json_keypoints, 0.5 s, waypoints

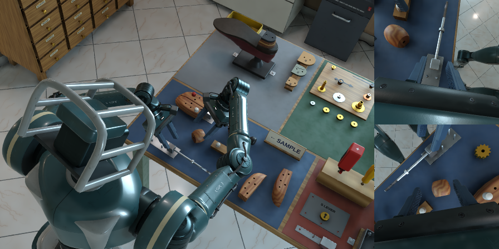R 517 -61 77, -48 29 -83, 53 85 -1, 68. L 413 7 65, -3 -57 -82, -100 5 1, 42. Base. Camera -263 -386 1308, 51 25 -82, 54 -84 8
{"right": {"points": [574.7, -95.0, 176.3, 493.3, -98.4, 77.7, 539.8, -23.2, 76.4]}, "left": {"points": [416.6, 75.7, 163.1, 382.0, 8.6, 64.8, 443.7, 5.8, 64.4]}, "base": [0.0, 0.0, 0.000]}

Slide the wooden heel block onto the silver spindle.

{"right": {"points": [571.2, -87.9, 126.7, 489.9, -91.1, 28.1, 536.5, -16.0, 26.8]}, "left": {"points": [416.3, 71.8, 119.8, 381.7, 4.7, 21.5, 443.4, 1.9, 21.1]}, "base": [-0.2, 0.1, 0.000]}
